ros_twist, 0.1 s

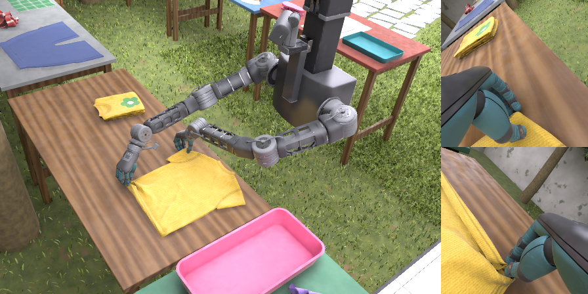R 784 -193 28, 14 8 -99, 86 48 16, 0, tips 15 37 125, 21 51 126, 4 51 127, -12 47 121. L 446 -286 16, 0 0 -100, -15 99 0, 23, tips 14 -27 125, 21 -65 126, 4 -65 126, -13 -65 122. Base. Camera 1225 1095 1335, -45 -63 -63, -84 54 6

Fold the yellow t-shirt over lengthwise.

right_twist: {linear: {x: 0.000, y: 0.000, z: 0.000}, angular: {x: 0.00, y: 0.00, z: 0.00}}
right_gripper: {position: 0.000}
right_thumb: {thumb_x: 0.000, thumb_y: 0.000, thumb_z: 0.000}
right_index: {index_x: 0.000, index_y: 0.000, index_z: 0.000}
right_middle: {middle_x: 0.000, middle_y: 0.000, middle_z: 0.000}
right_ring: {ring_x: 0.000, ring_y: 0.000, ring_z: 0.000}
left_twist: {linear: {x: 0.002, y: 0.008, z: 0.001}, angular: {x: 0.00, y: 0.00, z: 0.00}}
left_gripper: {position: 0.012}
left_thumb: {thumb_x: 0.007, thumb_y: -0.028, thumb_z: 0.001}
left_index: {index_x: 0.000, index_y: 0.025, index_z: 0.002}
left_middle: {middle_x: 0.000, middle_y: 0.020, middle_z: 0.001}
left_ring: {ring_x: 0.000, ring_y: 0.015, ring_z: 0.000}
cmd_vel: {linear: {x: 0.000, y: 0.000}, angular: {z: 0.00}}
